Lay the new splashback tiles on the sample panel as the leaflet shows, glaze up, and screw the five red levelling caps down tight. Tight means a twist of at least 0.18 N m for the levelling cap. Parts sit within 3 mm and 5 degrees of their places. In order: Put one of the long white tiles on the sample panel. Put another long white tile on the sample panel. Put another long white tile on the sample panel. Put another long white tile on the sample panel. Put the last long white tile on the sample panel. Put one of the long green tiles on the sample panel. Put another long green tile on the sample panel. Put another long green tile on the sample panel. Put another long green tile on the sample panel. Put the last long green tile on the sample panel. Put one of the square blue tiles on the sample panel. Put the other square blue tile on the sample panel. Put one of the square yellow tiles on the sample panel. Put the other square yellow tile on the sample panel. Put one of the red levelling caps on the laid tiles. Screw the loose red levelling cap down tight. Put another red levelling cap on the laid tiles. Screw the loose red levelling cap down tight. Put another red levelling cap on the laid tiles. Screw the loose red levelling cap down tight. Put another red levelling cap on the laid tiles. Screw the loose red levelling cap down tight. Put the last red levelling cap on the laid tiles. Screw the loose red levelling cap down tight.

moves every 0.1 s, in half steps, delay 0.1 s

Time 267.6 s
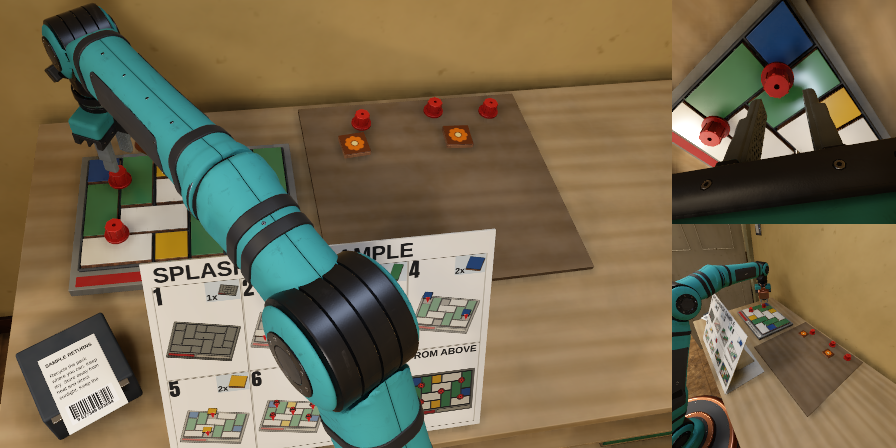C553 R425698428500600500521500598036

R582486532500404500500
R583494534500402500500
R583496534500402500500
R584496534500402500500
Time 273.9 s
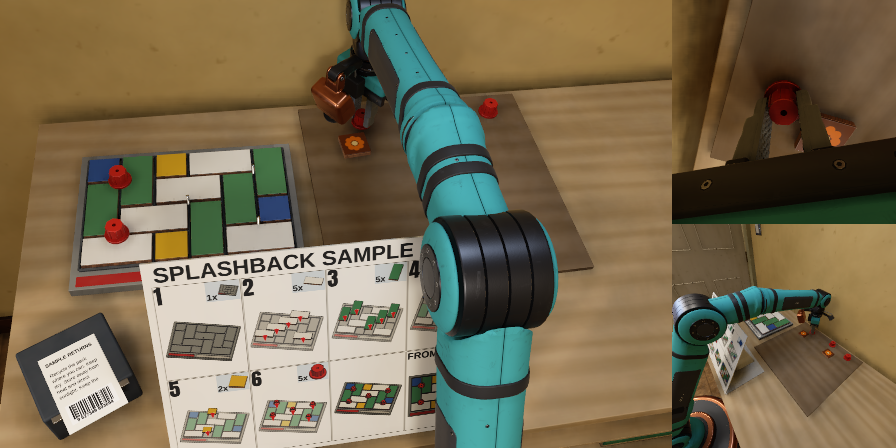C553 R524714471500600500572500431024

R499436499
R499446499
R499464499
R500478497
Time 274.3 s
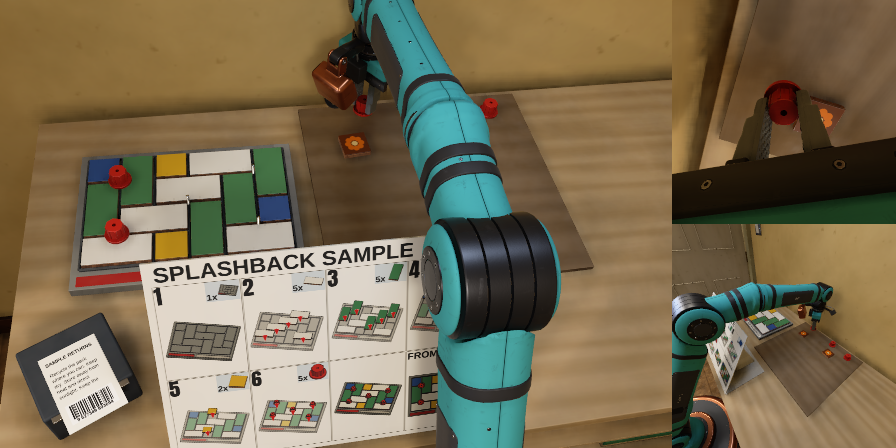C553 R524705471500600500572500431024

R500490497
hold
hold
hold
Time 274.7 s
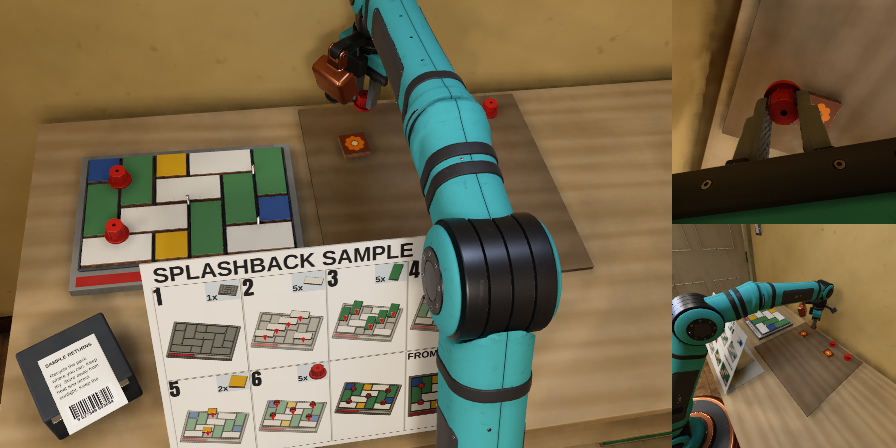C553 R524703471500600500572500431024

R499486499
R496474496
R482458484500492500500
R462446469501482499500
R429448446501468499500
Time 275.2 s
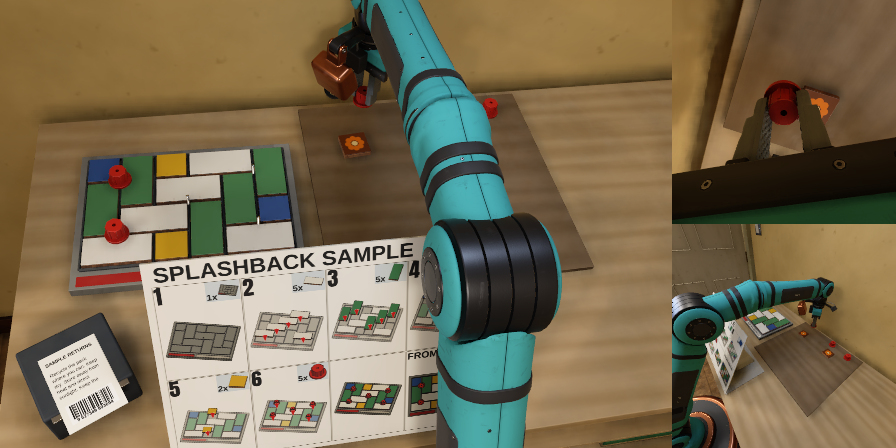C553 R522699470500600500574500433024

R399458424500456500500
R377474407500446500500
R363484397500438500500
R357492391500436500500
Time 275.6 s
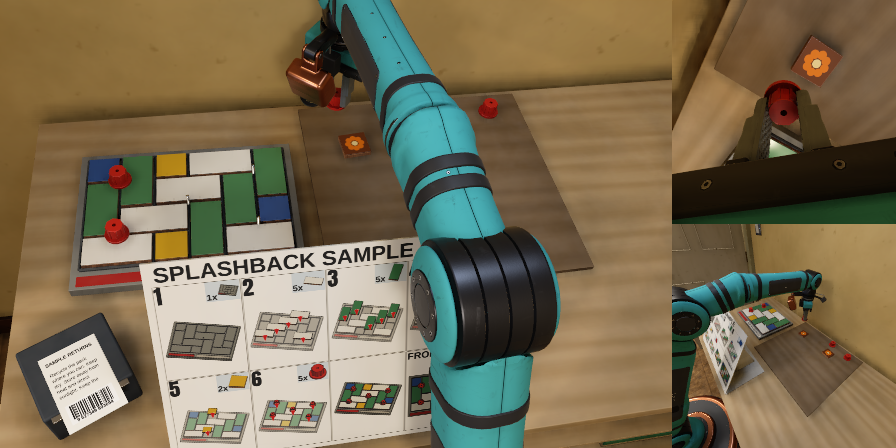C553 R505694458500600500589500455024

R353494389498434501500
R354496389498434501500
R353496388498434501500
R354498388498434502500
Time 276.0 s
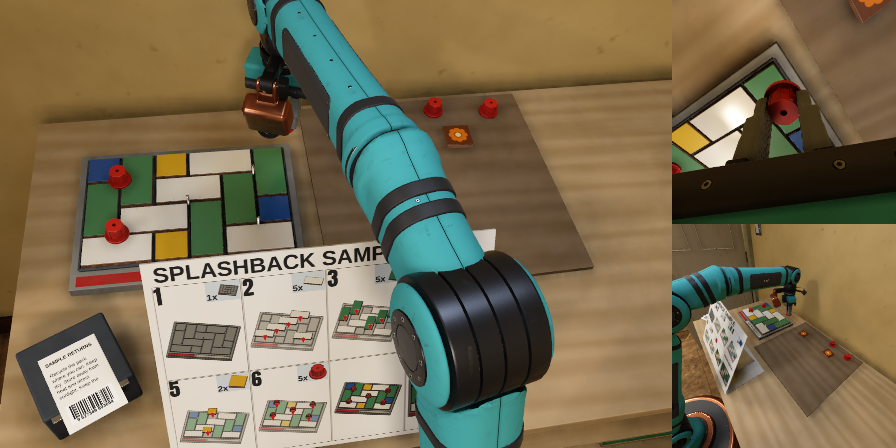C553 R483694441501600500599499488024

R356500388500434502500
R361510392500436502500
R370522398500440500500
R393540418500450500500
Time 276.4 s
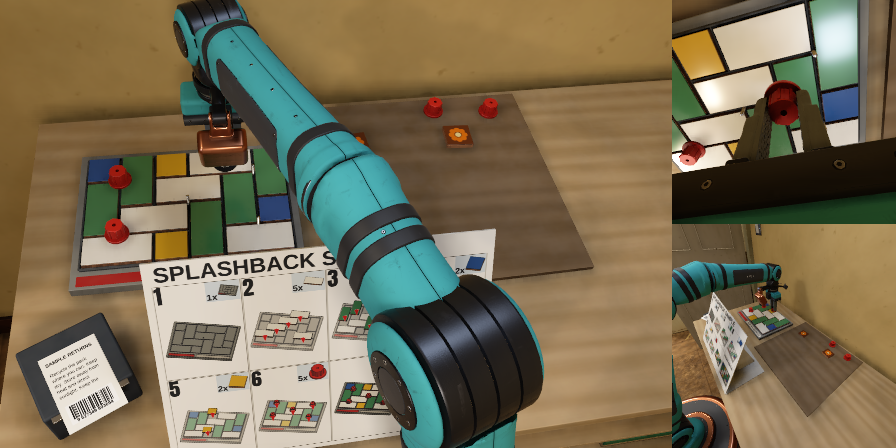C553 R461695424500600501597499522024

R420554438498462502500
R451554462
R476544479499488502500
R491526490
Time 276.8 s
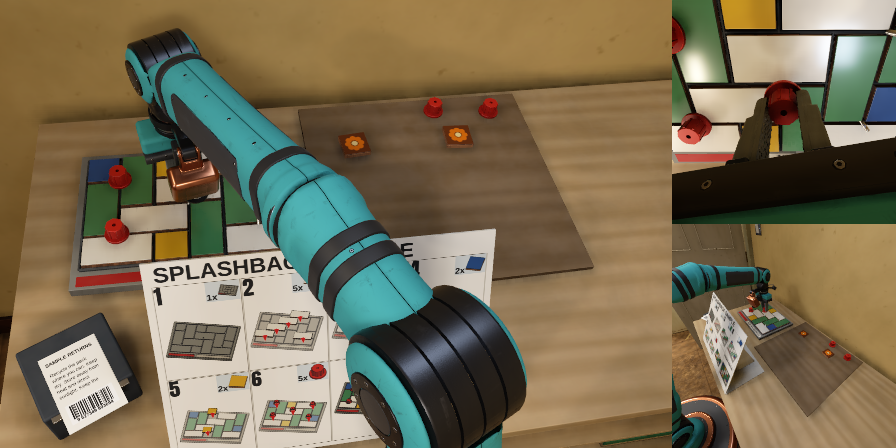C553 R450703417500600500592500538024

hold
hold
hold
hold
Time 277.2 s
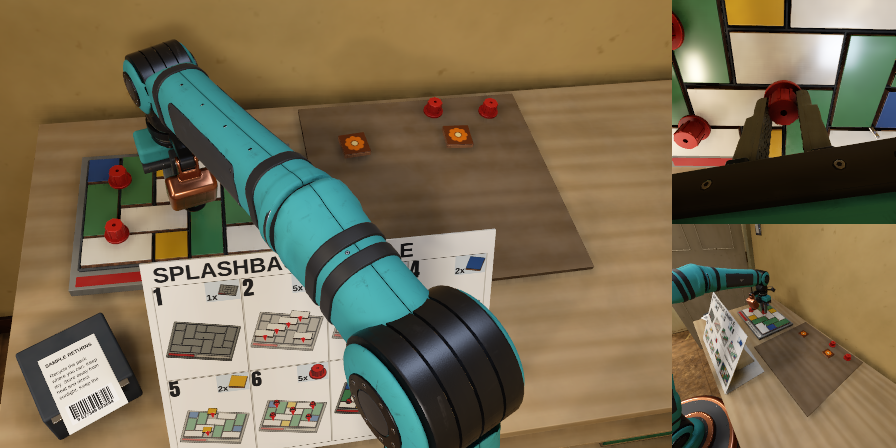C553 R450705416500600500592500539024

hold
hold
R504498500
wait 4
R504504500
R504510500
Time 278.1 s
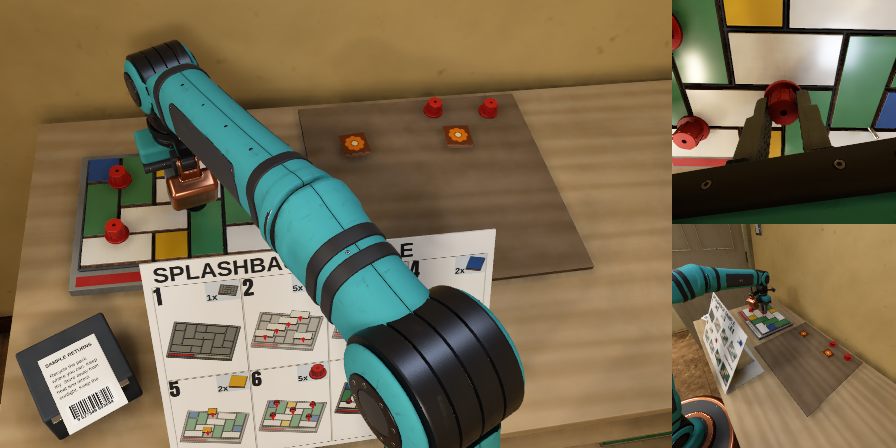C553 R450705416500600500592500539024

R504516500
R503518499
R503516499
R502514501500508500500
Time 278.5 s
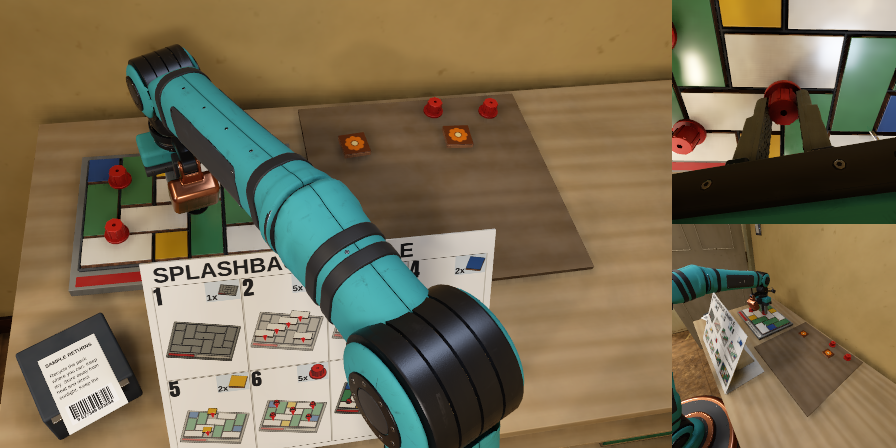C553 R450708417500600500592500539024

R502508501500546500500
R502502501500592500500
R502500501500628500500
R502500500500646500500
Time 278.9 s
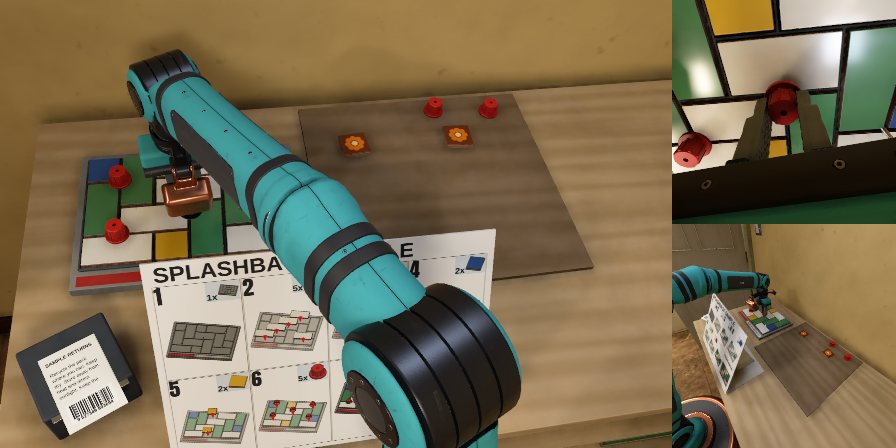C553 R450709417500600500599500513024

R502500500500654500500
R502500500500656500500
R504500499500658500500
R504500500500658500500
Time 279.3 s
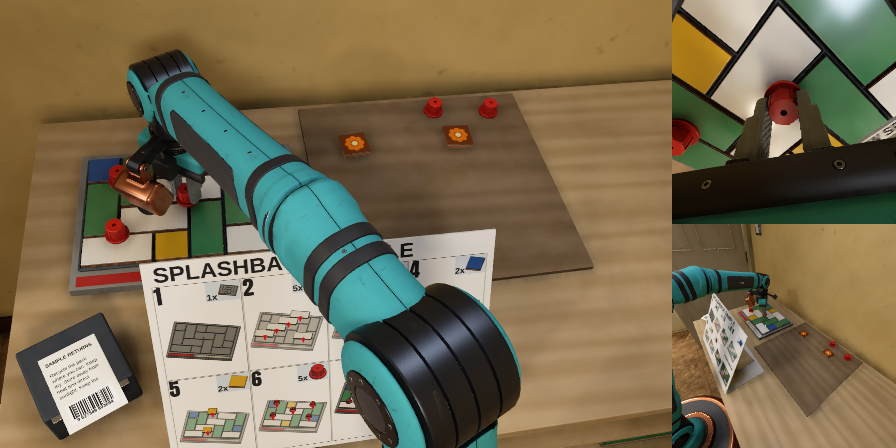C553 R450709417500600500578500438024

R504500499500658500500
R503500499500658500500
R504500500500658500500
R504500499500658500500
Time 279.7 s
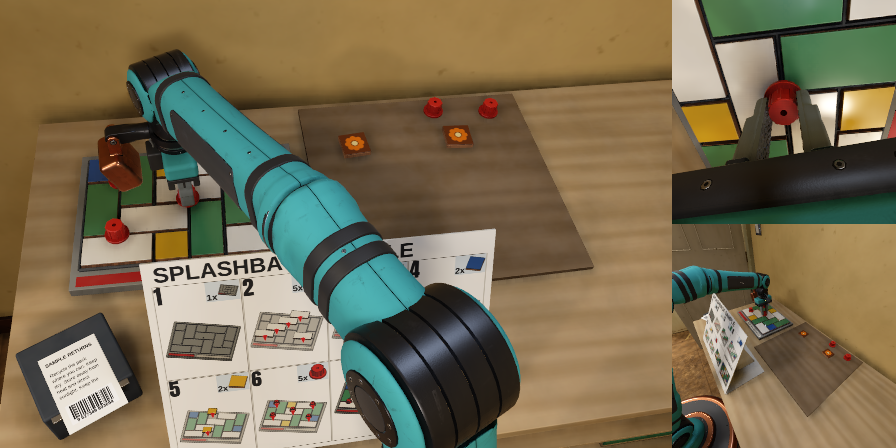C553 R450709417500600500506500400024

R504500498500658500500
R504500499500658500500
R504500498500658500500
R503500498500658500500
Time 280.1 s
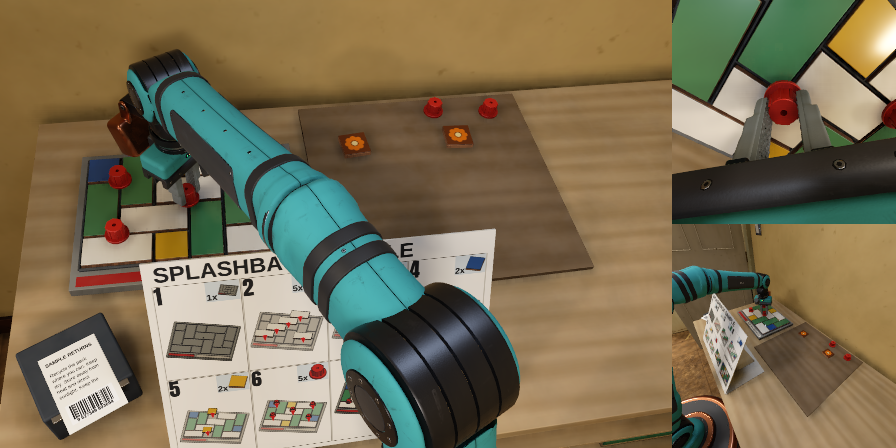C553 R450709417500600500430500428024

R504500498500658500500
R504500497500658500500
R503500497500658500500
R504498498500658500500
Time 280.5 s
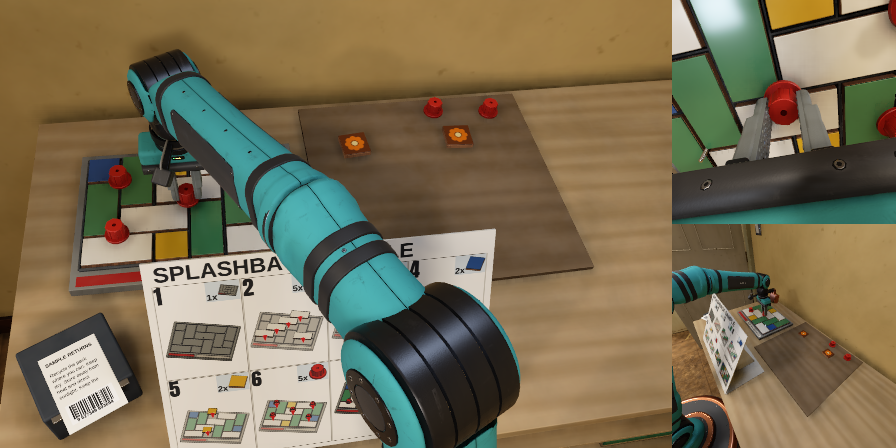C553 R450709417500600500400500504024

R504498497500658500500
R503498497500658500500
R503498498500656500500
R501498499500656500500
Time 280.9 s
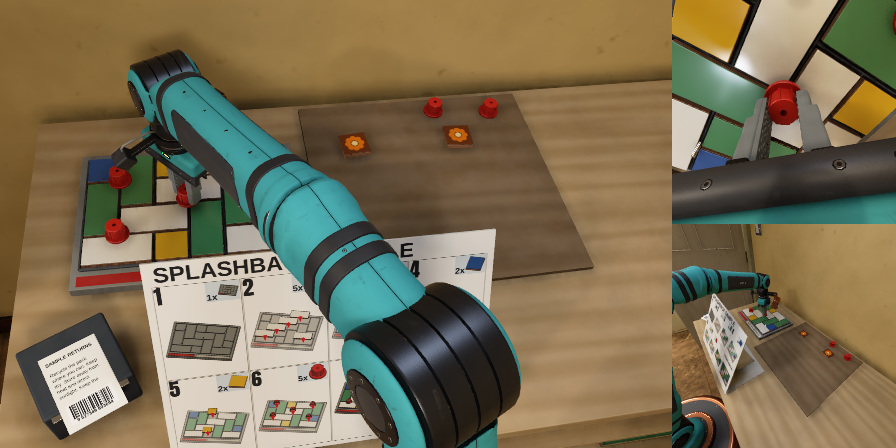C553 R450709417500600500436500577024

R501498498500656500500
R503498499500656500500
R502498498500656500500
R502498498500650500500
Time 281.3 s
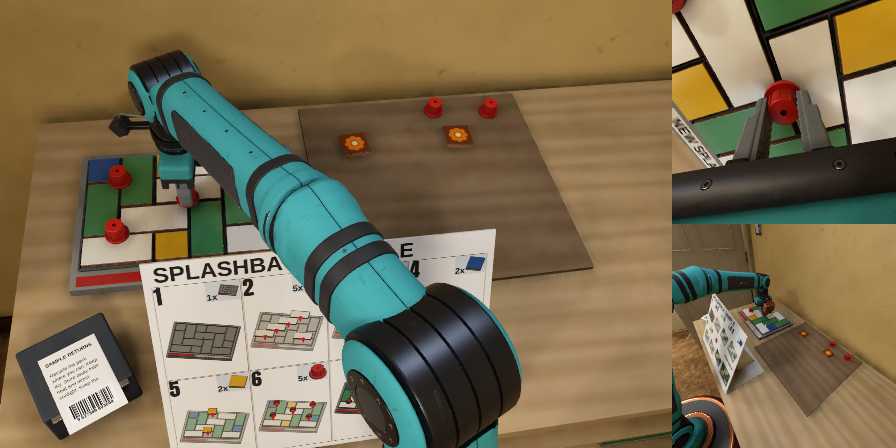C553 R450709417500600500514500599024

R502498500500610500500
R502498499500566500500
hold
hold
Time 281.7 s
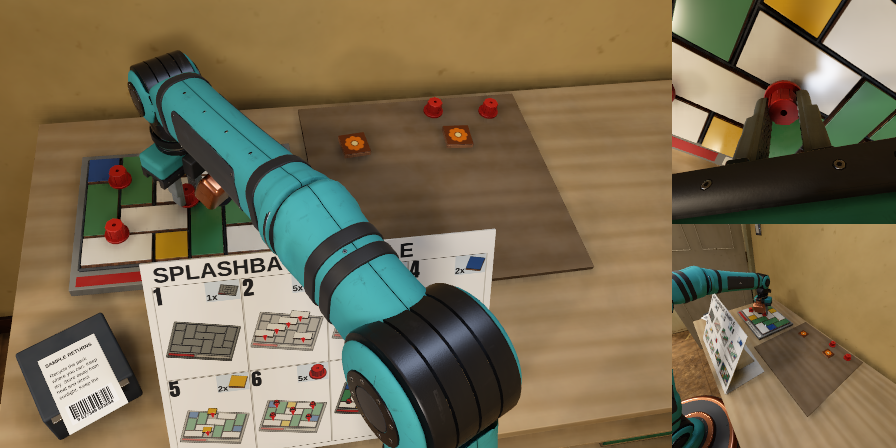C553 R450710417500600500565500576024

hold
hold
R501498499500500500515
R501498499500500500507
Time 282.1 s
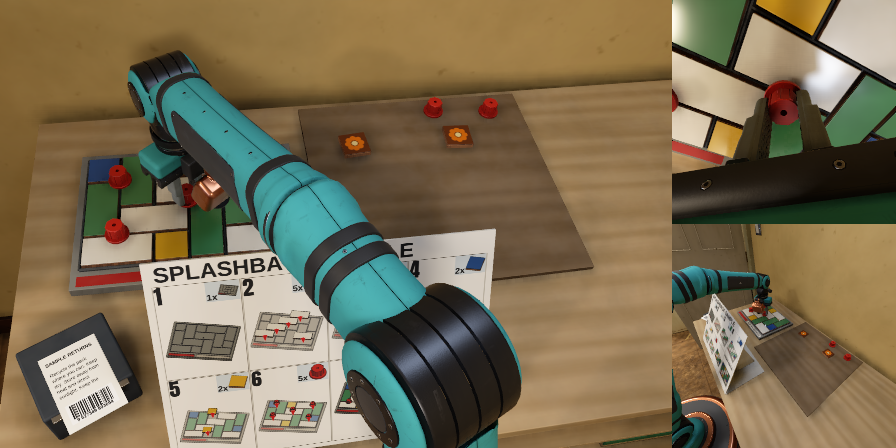C553 R450710417500600500567500574026

hold
hold
R503496500500492500500
R503496500500454500500
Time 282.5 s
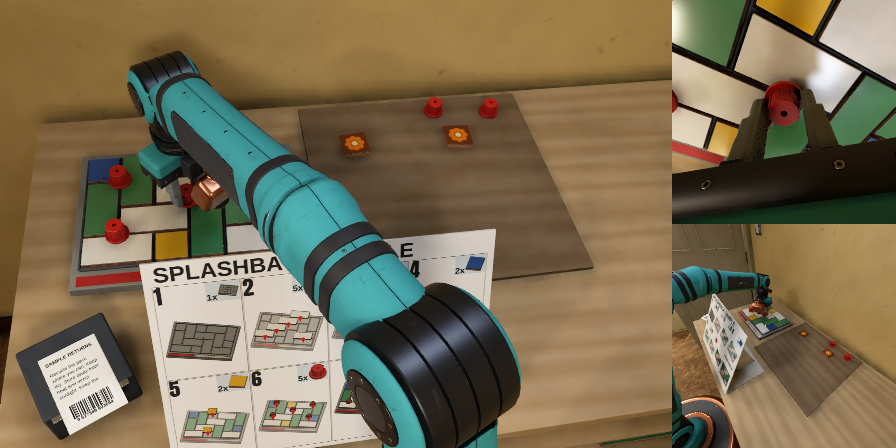C553 R450710417500600500567500574031

R503498500500408500500
R502498499500372500500
R502498499500354500500
R501496497500346500500
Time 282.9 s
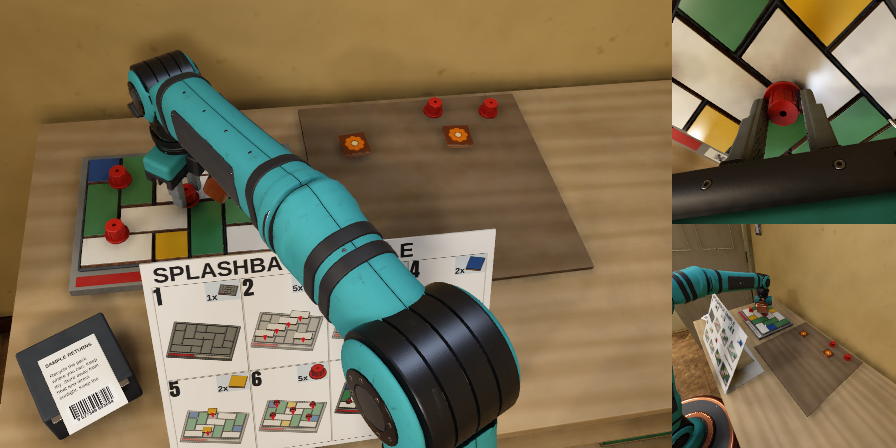C553 R450710417500600500527500596031

R502496498500344500500
R502496498500344500500
R502498499500344500500
R503498499501344503500
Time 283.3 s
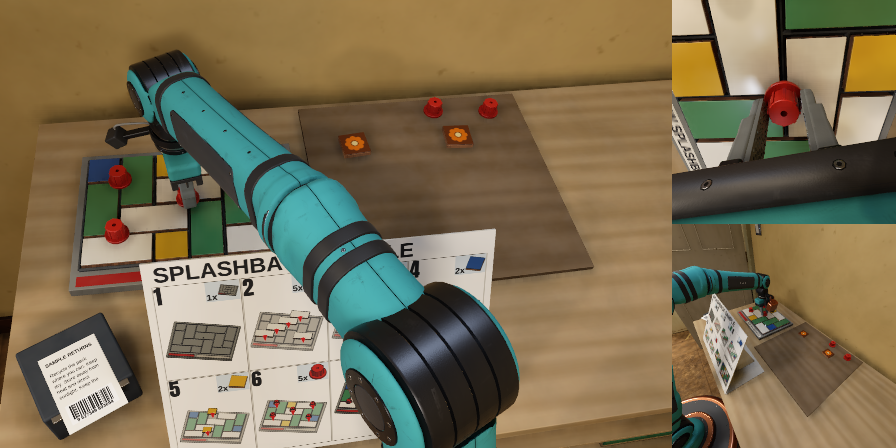C553 R450710417500600500448501585031

R503498500500344503500
R502496499501344502500
R502496499500344500500
R501496498500344500500
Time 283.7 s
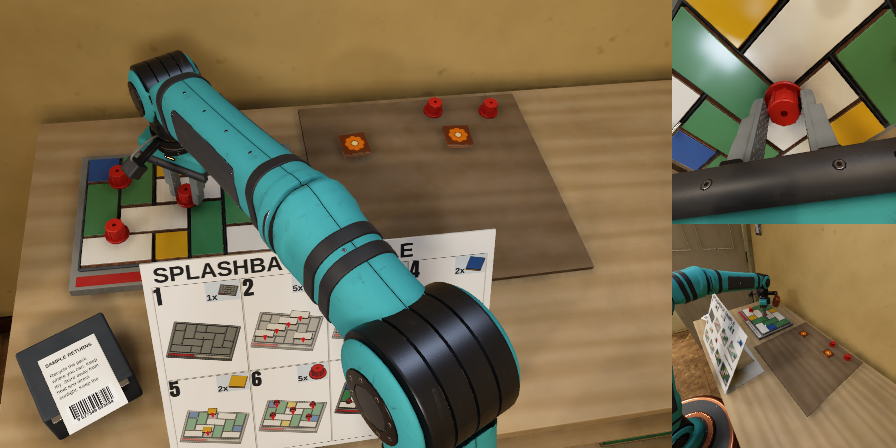C553 R450710417500600500402500518031

R502498498500342500500
R502498498500342502500
R503496499499344502500
R503496499499344502500
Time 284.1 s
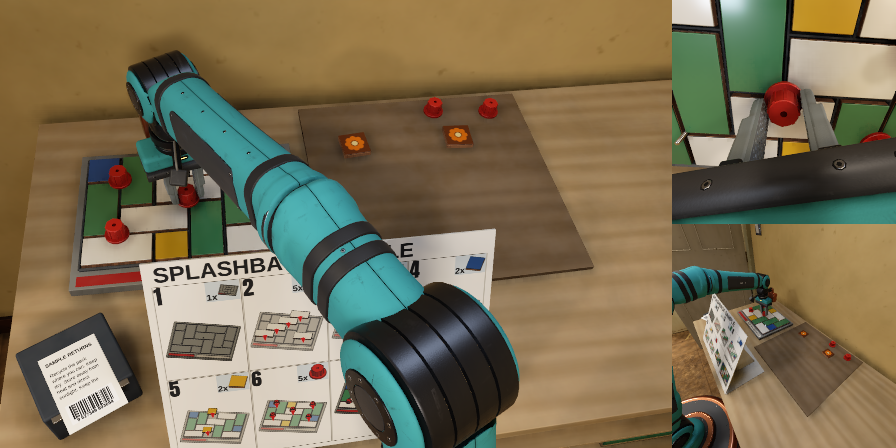C553 R450710417500600500421500439031

R503496500500344500500
R502498499500344500500
R502498499500344500500
R502498500500344500500
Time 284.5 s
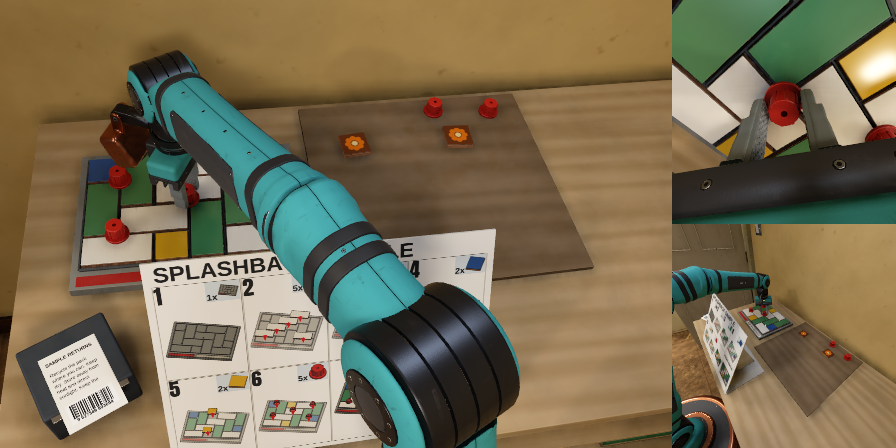C553 R450710417500600500492500400031

R502496500500344502500
R502496499500344502500
R503496499500344500500
R503498500500344500500
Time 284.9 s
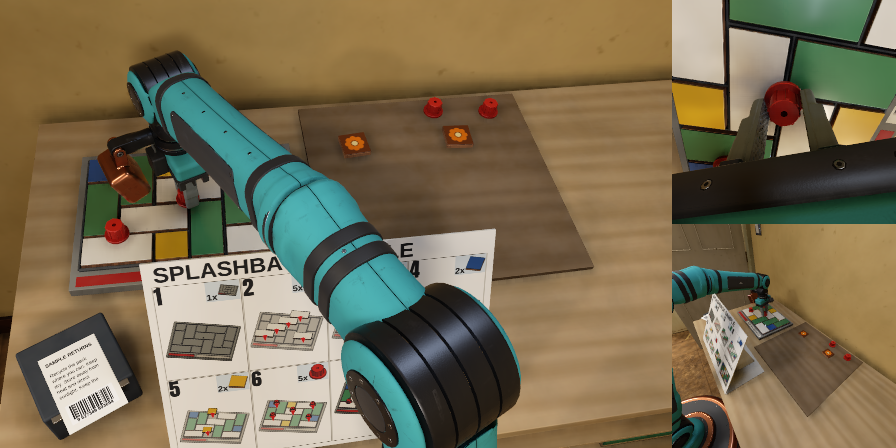C553 R450710417500600500568500427031

R502498499500344500500
R502498499500344500500
R502496499500350500500
R502496498500388500500
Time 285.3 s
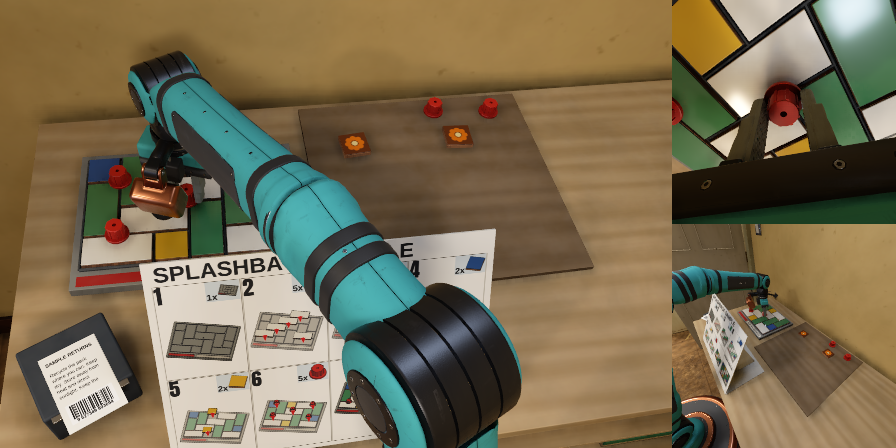C553 R450710417500600500600500501031

hold
R502498499
R503498499501492498484
hold
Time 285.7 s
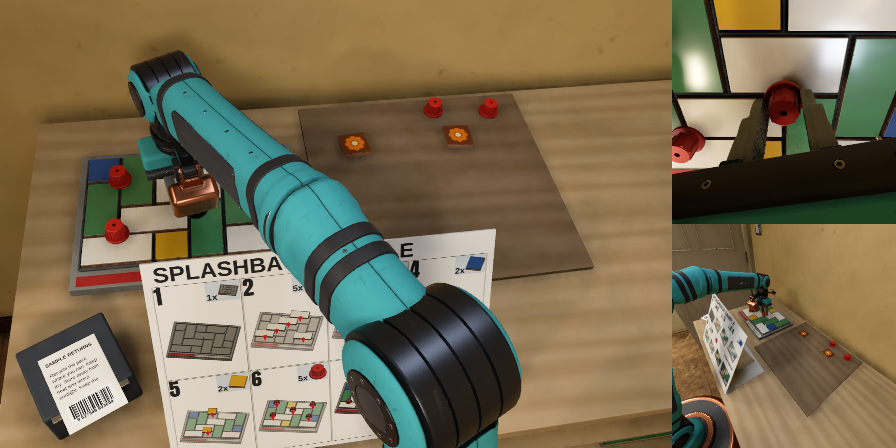C553 R450710417500600500592500539031

hold
R503496499500500500500
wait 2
R503496499500546500500
R503498499500592500500
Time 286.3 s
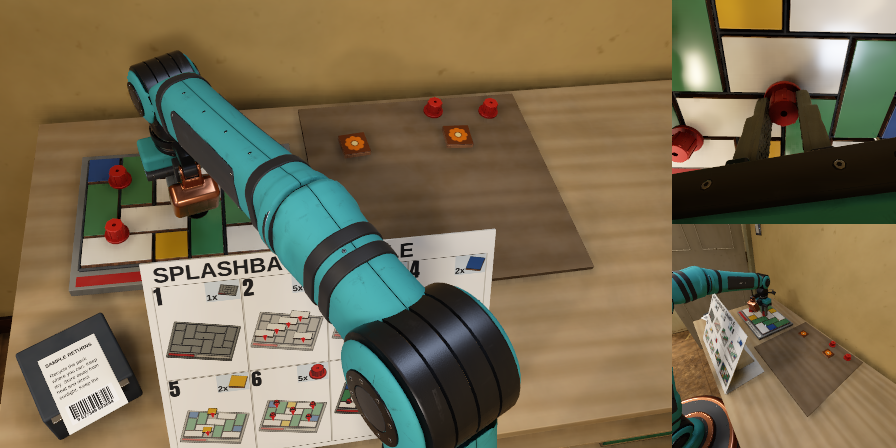C553 R450710417500600500592500539024

R503498499500632500500
R502498498500648500500
R502498498500654500500
R502498500500656500500
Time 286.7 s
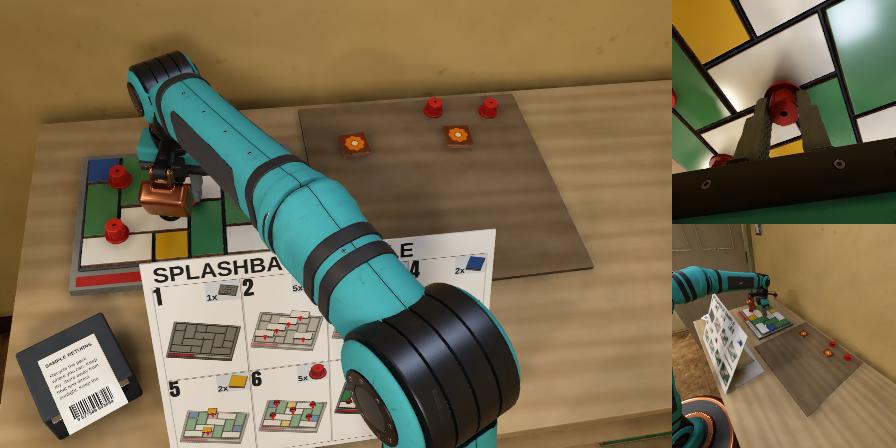C553 R450710417500600500597500474024

R504498499500656500500
R503498498500656500500
R504498499500656500500
R503498499500656500500
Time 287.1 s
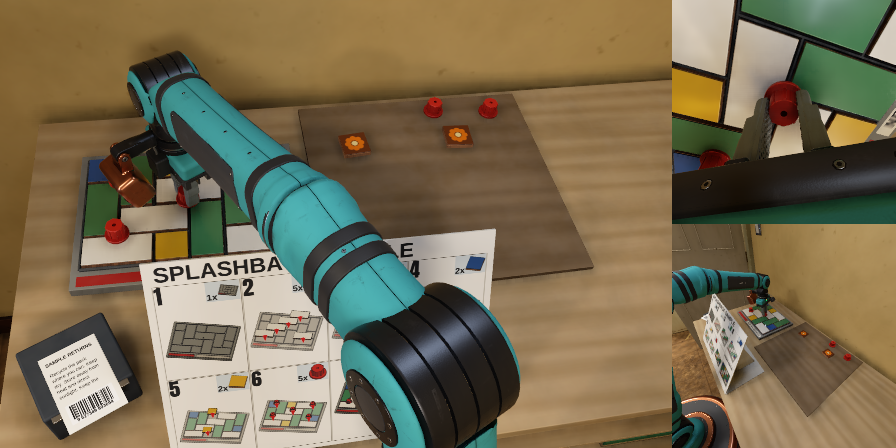C553 R450710417500600500546500411024

R503498499500656500500
R502498498500656500500
R504498498500656500500
R504498499500658500500
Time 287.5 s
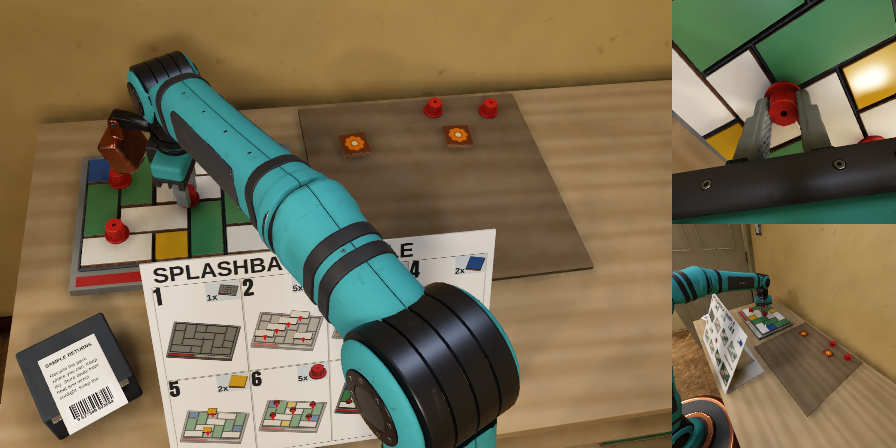C553 R450710417500600500465500406024

R504498498500658500500
R503498498500658500500
R504498498500656500500
R503498499500656500500
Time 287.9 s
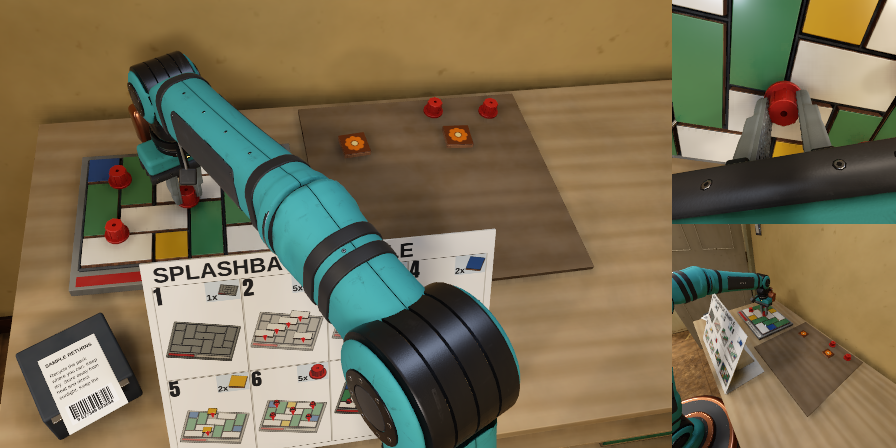C553 R450710417500600500407500464024

R502498499500656500500
R502498498500656500500
R502498498500656500500
R504498499500656500500
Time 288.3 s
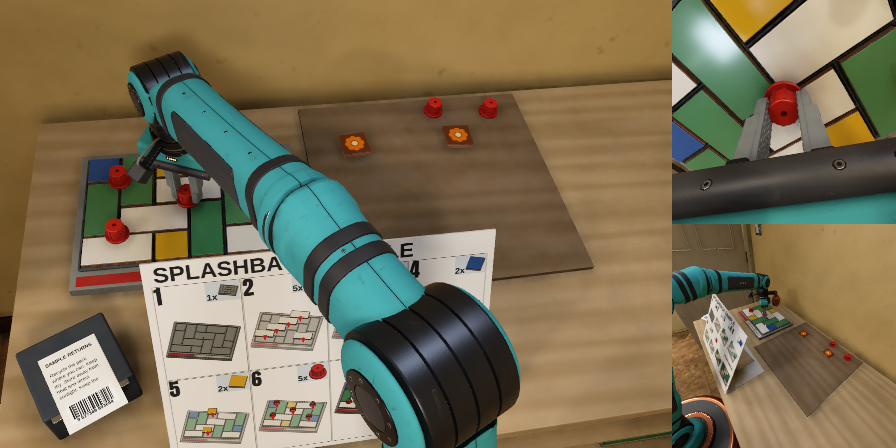C553 R450710417500600500410500544024

R503498498500656500500
R503498497500656500500
R503498499500656500500
R503498499500658500500
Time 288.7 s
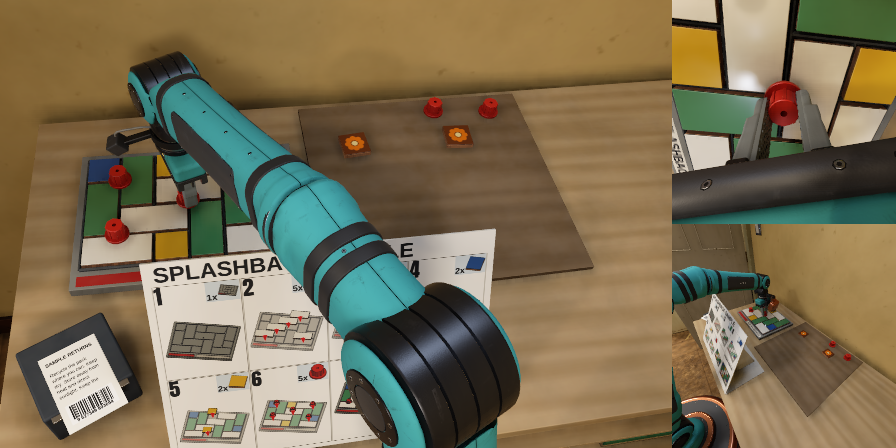C553 R450710417500600500472500596024

R502498498500658500500
R502498498500650500500
R502498500500610500500
R502498499500564500500
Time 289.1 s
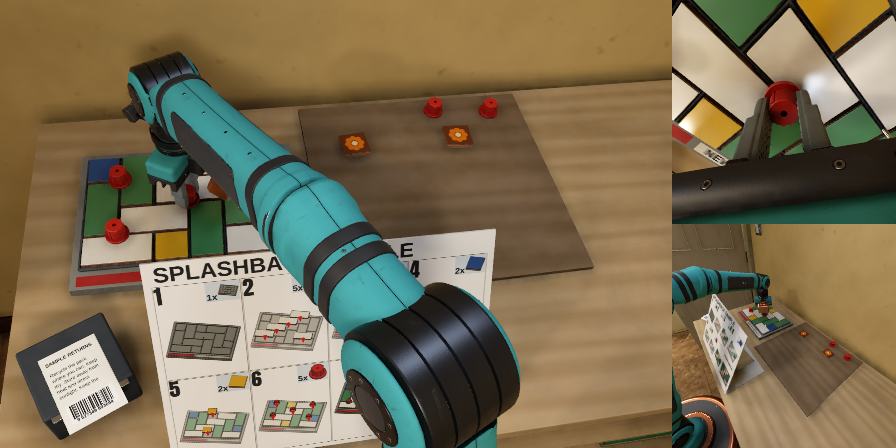C553 R450710417500600500552500586024

hold
hold
hold
hold
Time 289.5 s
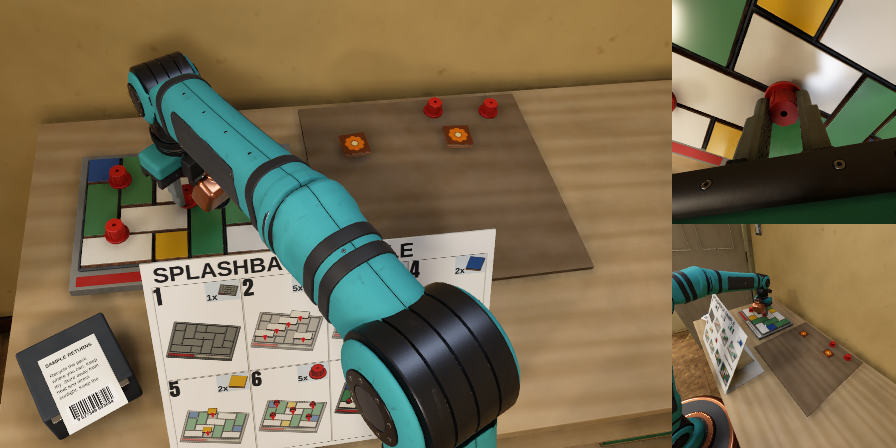C553 R450710417500600500567500575024

R501496499500500500515
R501496499500500500508
hold
hold
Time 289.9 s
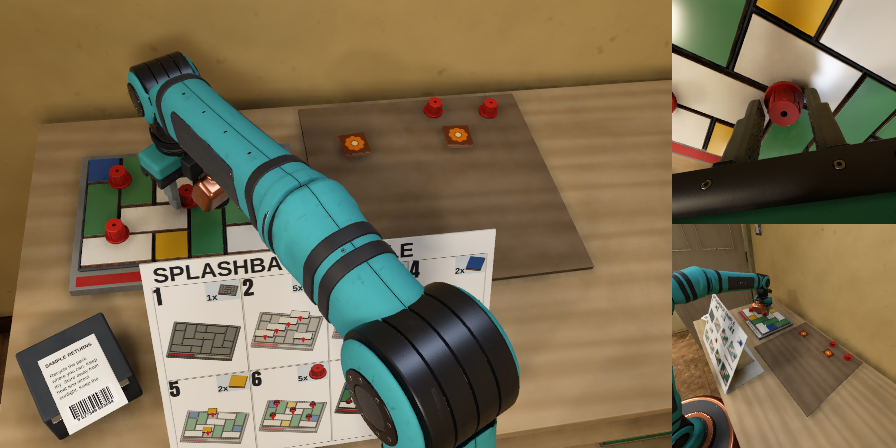C553 R450710417500600500567500574032

R504498499500492500500
R504498499500454500500
R503498500500410500500
R502496499500372500500
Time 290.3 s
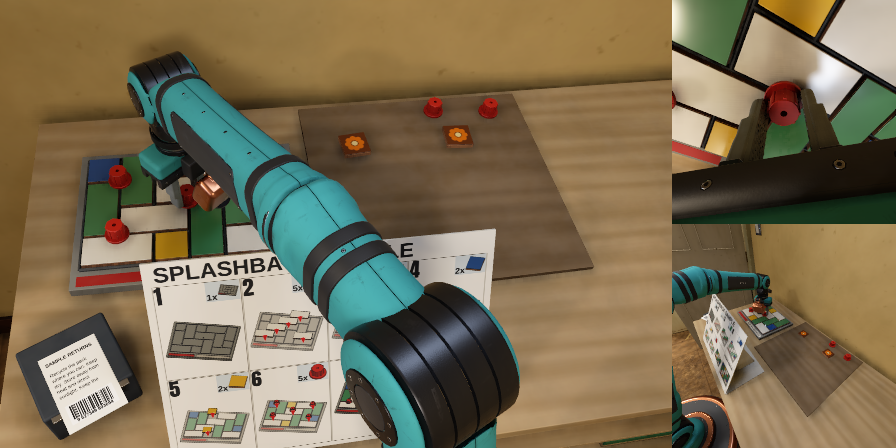C553 R450710417500600500558500581032

R502496499500354500500
R501496497500346500500
R502498498500344502500
R502498498500344502500
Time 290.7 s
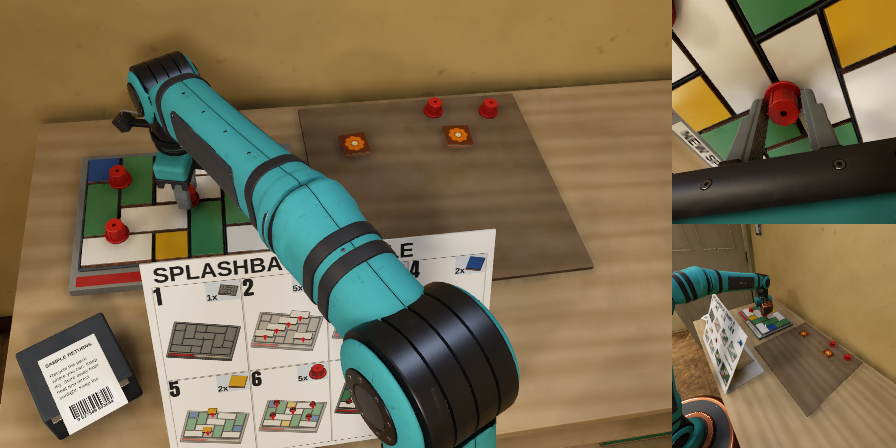C553 R450710417500600500486500599032

R502498499500344502500
R503496499500344500500
R503496500502344501500
R502496499501344502500
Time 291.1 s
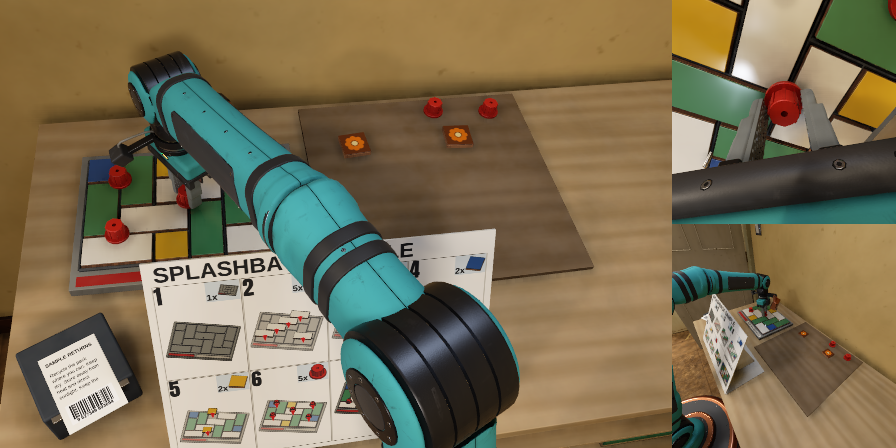C553 R450710417500600499417501556032

R502498499501344502500
R502498499500344500500
R502498500500344500500
R502496498500344500500
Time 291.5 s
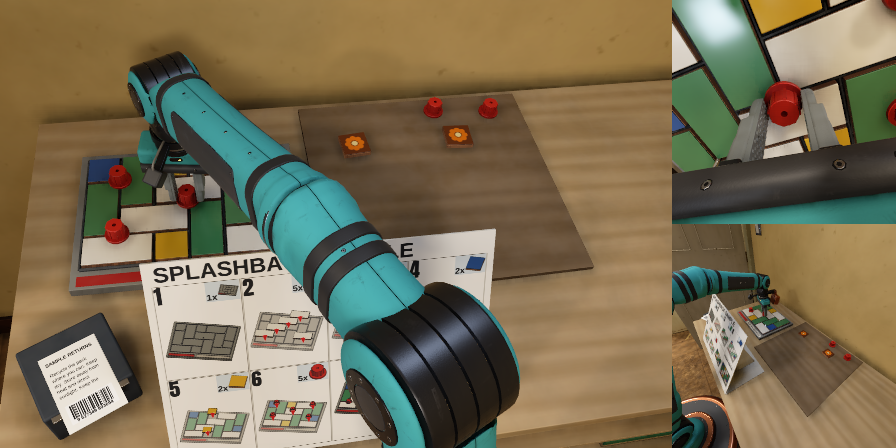C553 R450710417500600500403500477032

R503496499499344502500
R504496498499344502500
R503498500499344501500
R502498499500344500500
